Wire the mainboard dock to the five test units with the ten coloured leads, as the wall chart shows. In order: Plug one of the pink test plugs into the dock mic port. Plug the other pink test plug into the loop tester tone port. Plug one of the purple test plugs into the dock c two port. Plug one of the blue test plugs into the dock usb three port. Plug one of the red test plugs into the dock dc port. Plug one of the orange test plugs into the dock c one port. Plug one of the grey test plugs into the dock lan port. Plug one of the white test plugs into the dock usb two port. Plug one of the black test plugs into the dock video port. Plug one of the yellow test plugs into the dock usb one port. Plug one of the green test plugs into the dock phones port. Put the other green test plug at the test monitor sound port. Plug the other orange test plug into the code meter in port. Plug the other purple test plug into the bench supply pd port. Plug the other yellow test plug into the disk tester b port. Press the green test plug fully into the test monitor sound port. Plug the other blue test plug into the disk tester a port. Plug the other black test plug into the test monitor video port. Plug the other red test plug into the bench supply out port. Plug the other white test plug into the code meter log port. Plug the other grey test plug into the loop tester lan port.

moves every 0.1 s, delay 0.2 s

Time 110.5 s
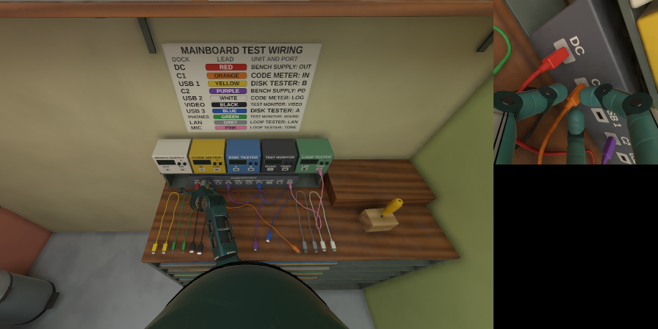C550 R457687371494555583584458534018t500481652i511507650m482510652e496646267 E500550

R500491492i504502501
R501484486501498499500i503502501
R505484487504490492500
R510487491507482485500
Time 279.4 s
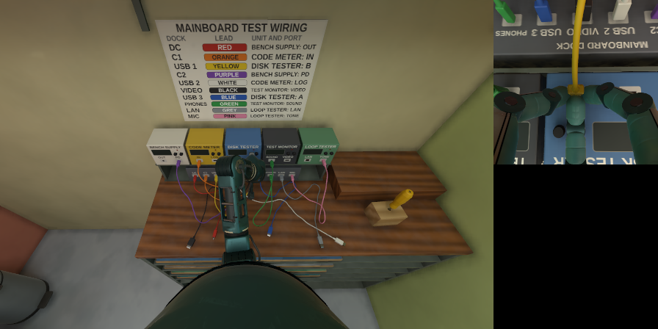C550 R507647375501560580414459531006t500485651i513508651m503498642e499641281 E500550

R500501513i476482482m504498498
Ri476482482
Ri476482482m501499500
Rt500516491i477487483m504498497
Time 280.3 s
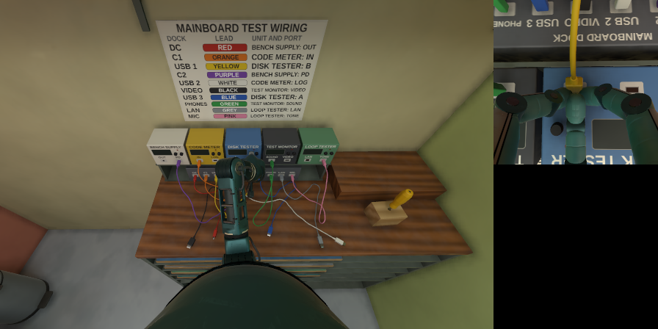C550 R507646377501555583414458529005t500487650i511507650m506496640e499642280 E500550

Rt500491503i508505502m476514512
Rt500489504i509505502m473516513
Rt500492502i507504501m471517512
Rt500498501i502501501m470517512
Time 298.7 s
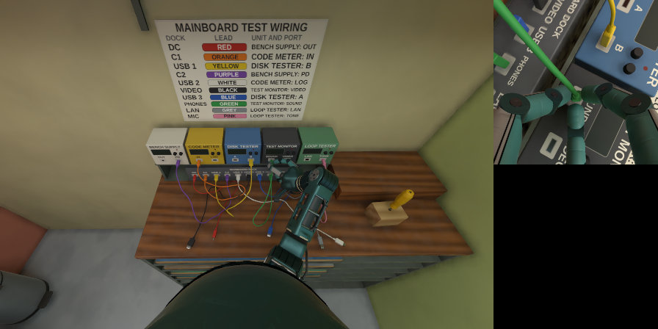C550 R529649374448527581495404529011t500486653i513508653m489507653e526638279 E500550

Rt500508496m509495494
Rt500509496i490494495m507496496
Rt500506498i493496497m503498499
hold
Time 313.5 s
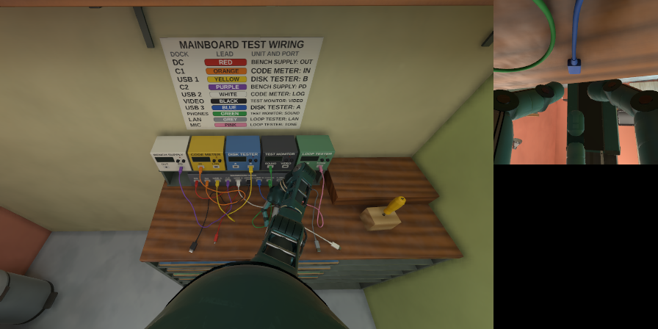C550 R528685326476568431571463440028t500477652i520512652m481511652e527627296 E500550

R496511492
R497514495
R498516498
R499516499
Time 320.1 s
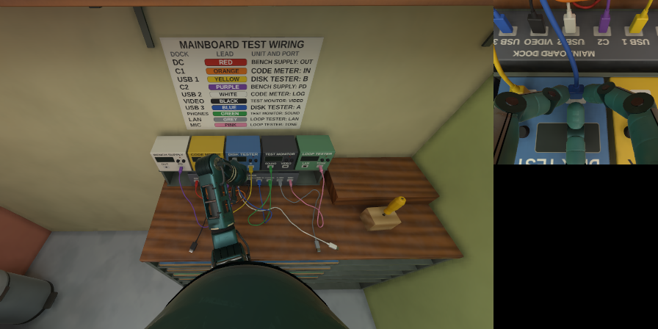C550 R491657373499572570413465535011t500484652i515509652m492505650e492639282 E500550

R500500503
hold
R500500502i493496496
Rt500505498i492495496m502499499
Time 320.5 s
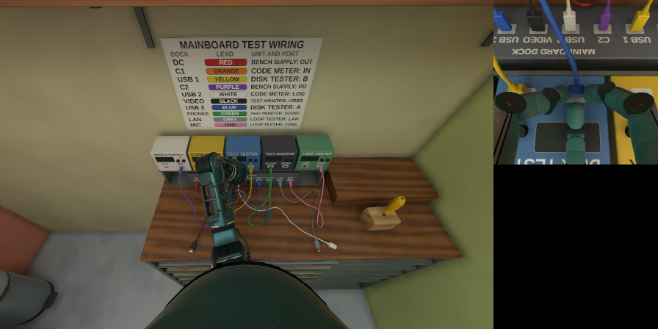C550 R491657374499572570413465535011t500484652i515509652m492505650e492639283 E500550

Rt500507497i491494495m503498498
Rt500509496i488493494m506497497
R500500503t500512494i484491491m508495494
R500501504t500513494i483490490m508496495
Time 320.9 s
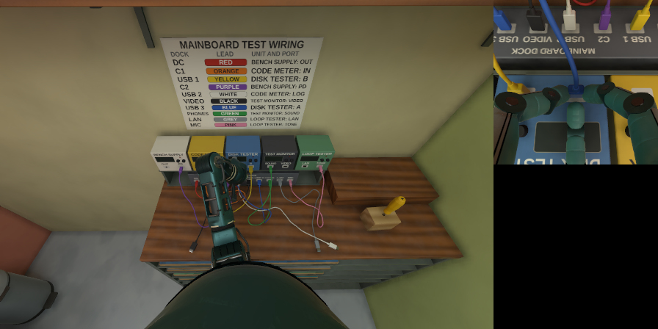C550 R491656374499572570413465535010t500484652i514508652m493504649e492639283 E500550

R500501505t500513494i483490490
R500500505
R500500505
hold
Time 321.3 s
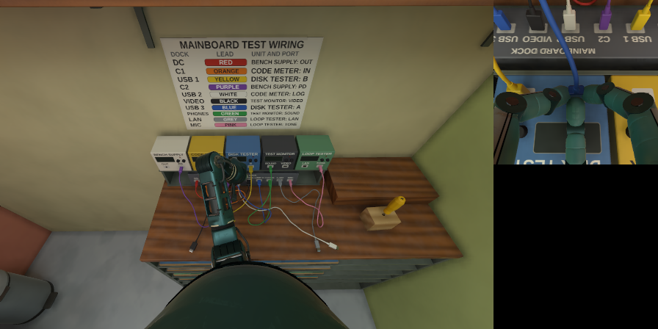C550 R491657375499572569413466535005t500485651i514508652m501499644e492638284 E500550

hold
hold
R500502505t500516492i479488487m503498498
R500504507t500517491i479487486m504498497
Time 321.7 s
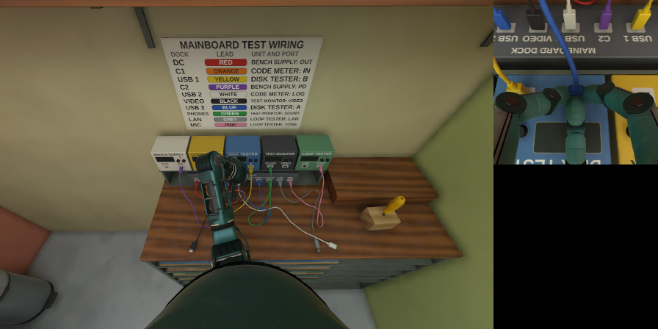C550 R491657375499572569413466535005t500485651i514508651m502499643e492638285 E500550

R500504508
R500502509
R500501510
R500502511
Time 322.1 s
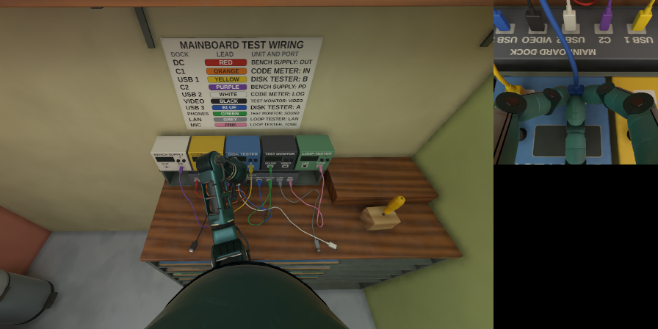C550 R491657376499572569413466535005t500485651i514508651m502499643e492638285 E500550

R500502511
hold
hold
R500501501
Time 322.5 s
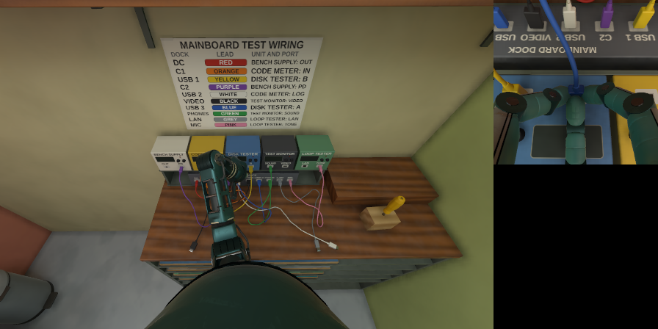C550 R491657377499572569413466535005t500485651i514508651m503498642e492638286 E500550

R500500496t500515492i481488488m501499500
R500500496t500514493i482489489m499500501
Rt500509496i488492494m493504505
Ri489493494
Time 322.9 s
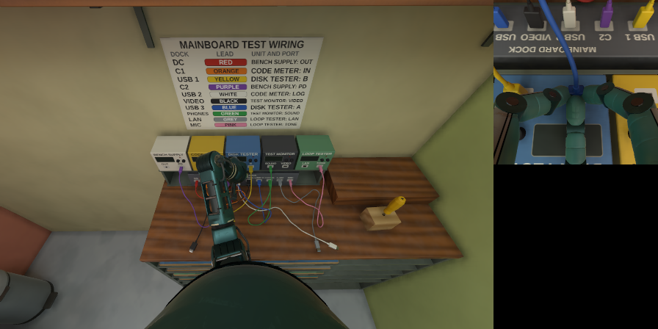C550 R491657375499572570413465534006t500485651i514508651m503498642e492638284 E500550

Ri488492494m495503503
Rt500511495i487491493m501500500
Rt500512495i486491492m503498498
Rt500509496i489493494
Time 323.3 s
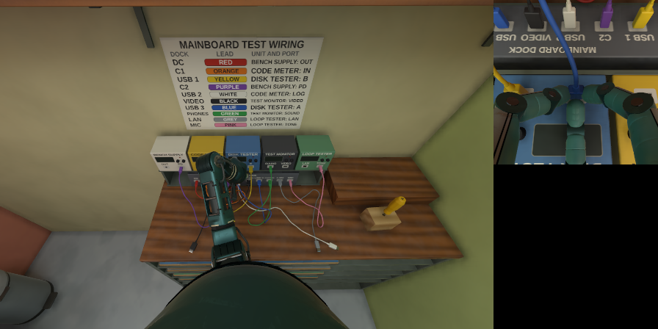C550 R491657375499571570413465534006t500485652i514508652m497502647e492638284 E500550

R500500500t500503499i496497498m499500500
R500500502t500499500i501500500m497502501
Rt500498500i501501500m496502502
R500500499t500498499i501501499m496502501
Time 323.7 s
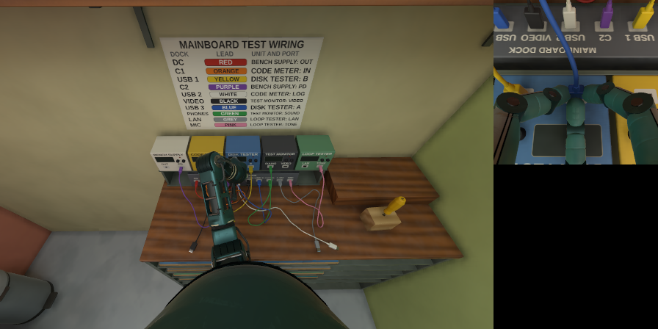C550 R491657375499572570413465535005t500484652i515508652m499501645e492638284 E500550

R500500497t500498500i502501500m497502501
R500500495t500497500i503502500m496502501
R500500493
R500500491i501501500m494504502
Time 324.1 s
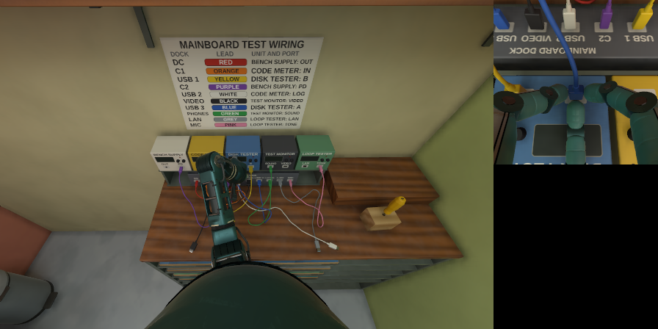C550 R491657375499572570413465535012t500482652i517510652m495503647e492638284 E500550

Rt500499500m492505503
R500500498m491505504
Rm493504503
hold
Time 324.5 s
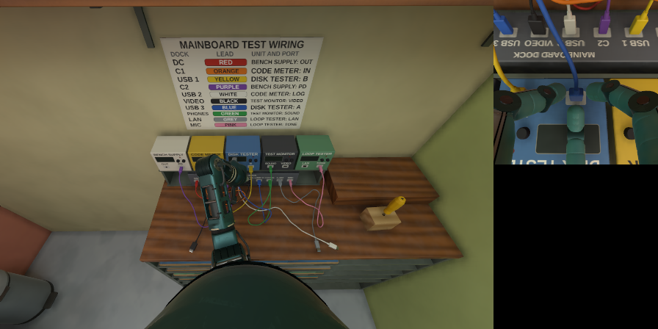C550 R491657372499572570413465535020t500479652i518511652m488507649e492639282 E500550

R500499499m497502501
R500496494
R500492487
R500490481501499500500
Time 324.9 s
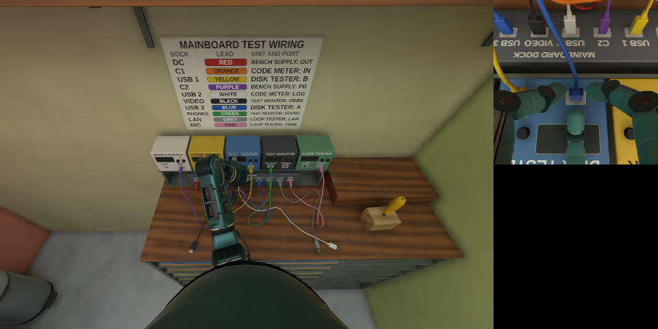C550 R491657372499572570413465535025t500479652i518511652m482510652e493640282 E500550

R500489479502498500500
R501490480503498499500
R501491483504498498500
R500495490
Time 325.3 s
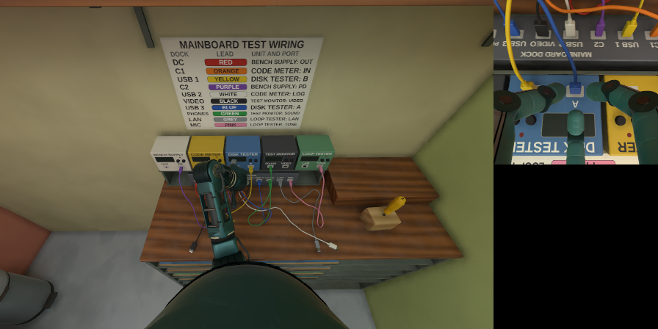C550 R491653365498570571412465532025t500479652i518511652m482511652e493642277 E500550

R500498497501499500500
R500500500
hold
hold
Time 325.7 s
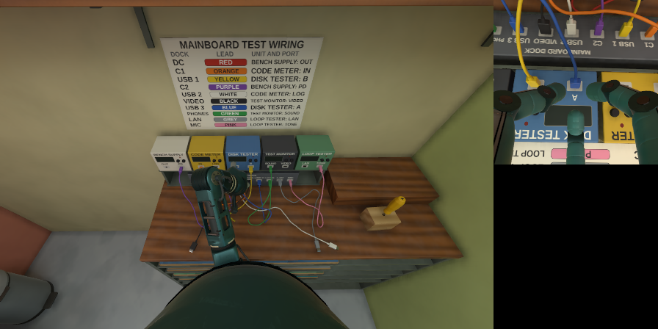C550 R491651361498568573411465530025t500479652i518511652m482511652e494644273 E500550

R500495500e500495500
R500488500e500488500
R500484500e500483500
R500487500e500486500
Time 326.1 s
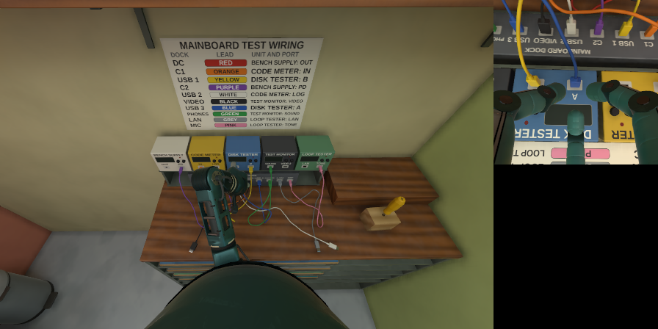C550 R491651361497568573411465530025t500479652i518511652m482511652e494644273 E500550

R500494500e500493500
hold
R500500500
hold
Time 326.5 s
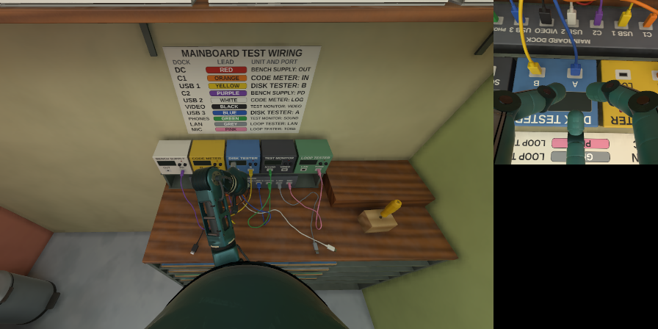C550 R491651361498568573411465530025t500479652i518511652m482511652e494644273 E500550

hold
R500501500504504503500t500496500i503502500m497502500
R500502501508508508500
R499504500511513513500
R498504499513516517500
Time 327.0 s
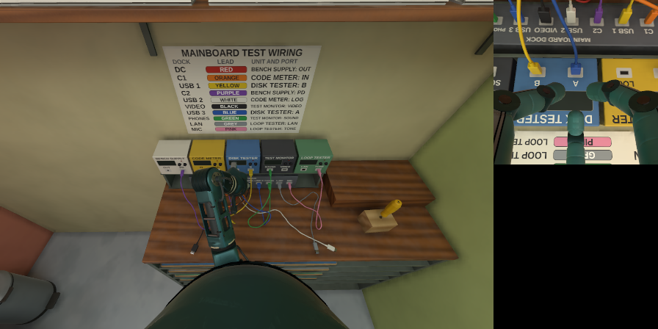C550 R491651361498566575413461532028t500477652i520511652m480511652e494644272 E500550

R497505495514519520500
R497506492513521522500
R496506492511523523500
R495507495508524524500
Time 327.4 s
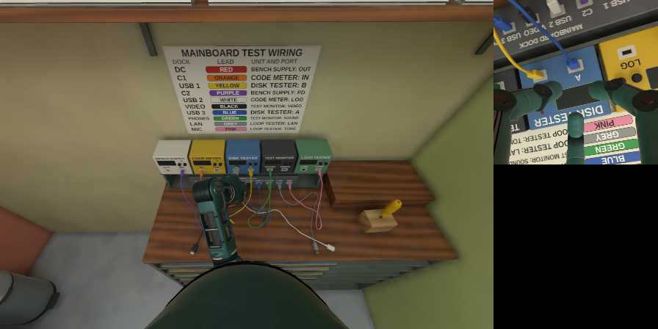C550 R490652361503551586435436540033t500475652i521512652m479512652e496646266 E500550

R494508496506525524500
R493507496506525524500
R492506495505525523500
R492506493504525524500
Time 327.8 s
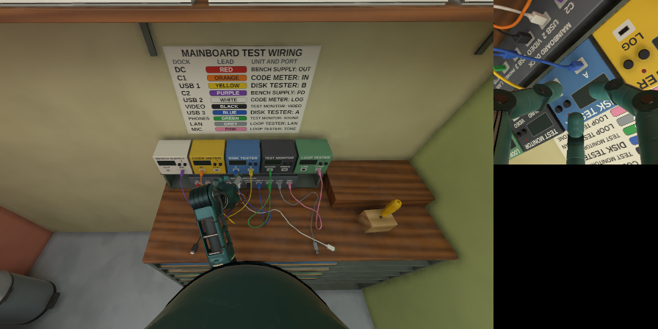C550 R489655358518545588476416548033t500475652i521512652m478512652e496647263 E500550

R491504492504525524500
R490501493503525524500
R489499494502526523500
R488499495500526523500
